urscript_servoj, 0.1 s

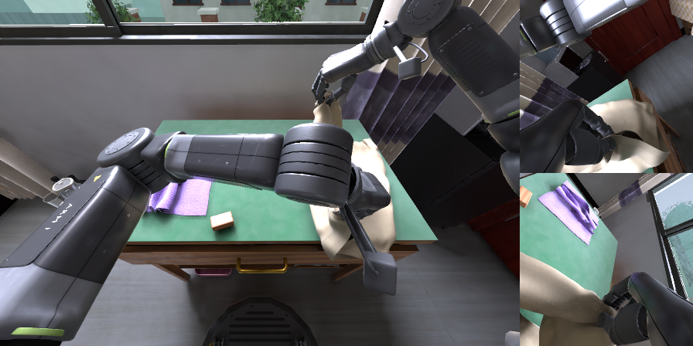R joints 106 40 -68 76 99 -76 -47, 630 -188 397, 33 -8 -94, 21 98 -1, 0, tips 16 46 121, 21 60 126, 5 60 126, -12 54 122, -28 55 109. L joints 96 2 -72 117 63 -78 37, 329 -174 315, 13 -7 -99, -26 96 -10, 0, tips 18 -47 123, 22 -58 128, 3 -49 126, -13 -47 122, -27 -49 109. Torso joints 169. Base. Head 0 39. Camera 171 -2 631, 65 0 -76, 0 -100 0
servoj([1.8537, 0.7048, -1.1935, 1.3309, 1.7361, -1.3285, -0.8195]) # right
rq_move(255) # right
set_thumb([0.016, 0.046, 0.121]) # right
set_index([0.021, 0.060, 0.126]) # right
set_middle([0.005, 0.060, 0.126]) # right
set_ring([-0.012, 0.054, 0.122]) # right
set_little([-0.028, 0.055, 0.109]) # right
servoj([1.6687, 0.0305, -1.2510, 2.0382, 1.0925, -1.3607, 0.6378]) # left
rq_move(255) # left
set_thumb([0.018, -0.047, 0.123]) # left
set_index([0.022, -0.058, 0.128]) # left
set_middle([0.003, -0.049, 0.126]) # left
set_ring([-0.013, -0.047, 0.122]) # left
set_little([-0.027, -0.049, 0.109]) # left
set_torso([0.169])
set_base([0.000, 0.000, 0.0000])
set_head([0.0001, 0.6800])

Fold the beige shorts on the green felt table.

set_thumb([0.021, 0.078, 0.100]) # right
set_index([0.020, 0.034, 0.114]) # right
set_middle([0.005, 0.047, 0.119]) # right
set_ring([-0.012, 0.054, 0.121]) # right
servoj([1.6688, 0.0303, -1.2507, 2.0380, 1.0936, -1.3607, 0.6378]) # left
set_thumb([0.022, -0.087, 0.097]) # left
set_index([0.018, -0.026, 0.112]) # left
set_middle([0.005, -0.035, 0.117]) # left
set_ring([-0.013, -0.048, 0.122]) # left
set_base([0.000, 0.000, 0.0001])
